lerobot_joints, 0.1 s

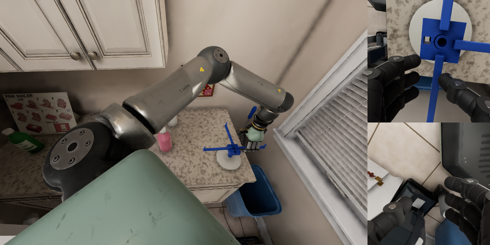R joints 12 29 -122 49 4 -17 27, 60 -328 558, -1 0 -100, 0 100 0, 40, tips 0 -30 145, 23 28 146, 0 28 146, -23 28 146. L joints 102 6 -126 72 -62 28 25, 589 64 1088, -10 -1 -99, 65 75 -8, 22, tips 0 21 145, 23 -19 147, 0 -19 146, -23 -19 146. Torso joints 939. Base. Head 45 48. Camera 111 53 1664, 47 47 -74, 70 -71 0
{"right_j1.pos": 11.8, "right_j2.pos": 29.5, "right_j3.pos": -122.5, "right_j4.pos": 48.7, "right_j5.pos": 4.5, "right_j6.pos": -17.3, "right_j7.pos": 26.5, "right_grip.pos": 32, "right_thumb_x.pos": 0.0, "right_thumb_y.pos": -29.9, "right_thumb_z.pos": 144.8, "right_index_x.pos": 23.0, "right_index_y.pos": 27.6, "right_index_z.pos": 146.4, "right_middle_x.pos": 0.0, "right_middle_y.pos": 27.6, "right_middle_z.pos": 146.4, "right_ring_x.pos": -23.0, "right_ring_y.pos": 27.6, "right_ring_z.pos": 146.4, "left_j1.pos": 102.3, "left_j2.pos": 6.4, "left_j3.pos": -125.8, "left_j4.pos": 71.7, "left_j5.pos": -62.2, "left_j6.pos": 27.6, "left_j7.pos": 25.4, "left_grip.pos": 17, "left_thumb_x.pos": 0.0, "left_thumb_y.pos": 20.9, "left_thumb_z.pos": 144.7, "left_index_x.pos": 23.0, "left_index_y.pos": -18.7, "left_index_z.pos": 146.5, "left_middle_x.pos": 0.0, "left_middle_y.pos": -18.7, "left_middle_z.pos": 146.5, "left_ring_x.pos": -23.0, "left_ring_y.pos": -18.9, "left_ring_z.pos": 146.3, "t1.pos": 939.1, "forward.pos": 0.0, "left.pos": 0.0, "turn_left.pos": 0.0, "pan.pos": 44.7, "tilt.pos": 48.0}

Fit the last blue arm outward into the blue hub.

{"right_j1.pos": 11.9, "right_j2.pos": 29.5, "right_j3.pos": -122.5, "right_j4.pos": 48.8, "right_j5.pos": 4.5, "right_j6.pos": -17.4, "right_j7.pos": 26.5, "right_grip.pos": 32, "right_thumb_x.pos": 0.0, "right_thumb_y.pos": -29.8, "right_thumb_z.pos": 144.9, "right_index_x.pos": 23.0, "right_index_y.pos": 27.9, "right_index_z.pos": 146.5, "right_middle_x.pos": 0.0, "right_middle_y.pos": 27.9, "right_middle_z.pos": 146.5, "right_ring_x.pos": -23.0, "right_ring_y.pos": 27.9, "right_ring_z.pos": 146.5, "left_j1.pos": 103.9, "left_j2.pos": 12.8, "left_j3.pos": -122.8, "left_j4.pos": 84.5, "left_j5.pos": -62.9, "left_j6.pos": 22.1, "left_j7.pos": 30.4, "left_grip.pos": 18, "left_thumb_x.pos": 0.0, "left_thumb_y.pos": 21.1, "left_thumb_z.pos": 144.8, "left_index_x.pos": 23.0, "left_index_y.pos": -18.8, "left_index_z.pos": 146.5, "left_middle_x.pos": 0.0, "left_middle_y.pos": -18.1, "left_middle_z.pos": 146.5, "left_ring_x.pos": -23.0, "left_ring_y.pos": -19.0, "left_ring_z.pos": 146.2, "t1.pos": 939.0, "forward.pos": 0.1, "left.pos": 0.0, "turn_left.pos": 0.0, "pan.pos": 44.6, "tilt.pos": 48.0}
